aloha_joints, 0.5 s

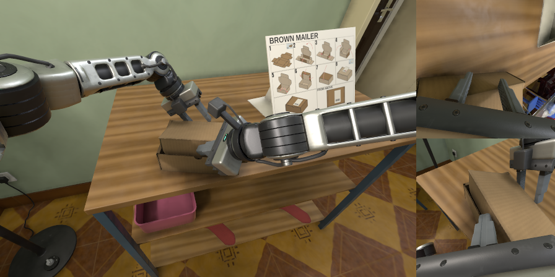R joints 97 37 -109 126 -139 42 40, 426 12 100, 49 59 -64, 87 -38 31, 0. L joints 92 15 -105 50 -49 63 17, 592 25 64, 1 -55 -84, -12 -83 54, 50. Torso joints 331. Base. Head 0 42. Camera 123 0 410, 74 0 -67, 0 -100 0
[1.597, 0.257, -1.839, 0.865, -0.851, 1.097, 0.298, 0.46, 1.698, 0.652, -1.898, 2.202, -2.435, 0.724, 0.703, 0.00, 0.331, 0.000, 0.000, 0.000, -0.002, 0.734]

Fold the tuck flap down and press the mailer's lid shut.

[1.596, 0.257, -1.839, 0.869, -0.849, 1.100, 0.298, 0.46, 1.654, 0.647, -1.898, 2.195, -2.488, 0.735, 0.717, 0.00, 0.330, 0.000, 0.000, 0.000, -0.002, 0.734]
